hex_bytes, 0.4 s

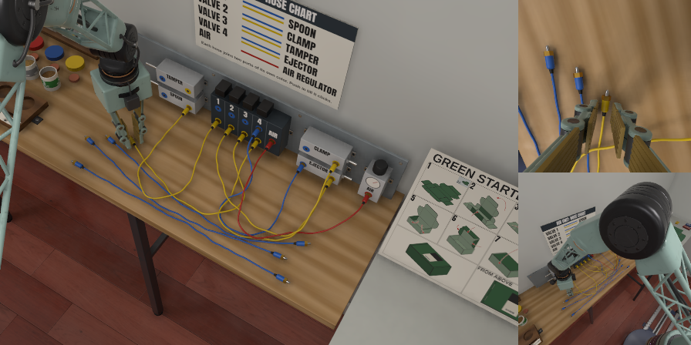R -273 1214 955, 0 100 -1, 84 1 55, 22. Base. Camera 2098, 4 82 57, 100 -5 0

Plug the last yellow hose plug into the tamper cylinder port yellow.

803804847800800800DFF800800800
